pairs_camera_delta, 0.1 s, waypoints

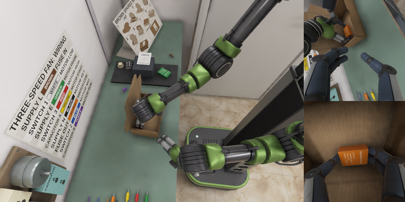R -53 89 911, -15 49 86, -19 84 -51, 59, tips 0 -39 145, 12 37 147, -12 37 147. L 50 182 730, -46 -18 87, 44 80 40, 29, tips 0 24 145, 12 -23 146, -12 -23 147. Base. Camera 1706, -4 -52 -85

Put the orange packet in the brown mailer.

R: position x=+2 y=-44 z=-53 grip=+8 thumb thumb_x=+0 thumb_y=-5 thumb_z=+0 index index_x=+0 index_y=+6 index_z=+0 middle middle_x=+0 middle_y=+6 middle_z=+0 | L: position x=+0 y=-1 z=+0 rotation rx=-0.1 ry=+0.0 rz=+0.0 grip=-1 index index_x=+0 index_y=+0 index_z=+0 middle middle_x=+0 middle_y=+0 middle_z=+0 | base forward=+0 left=-1 turn_left=+0.0
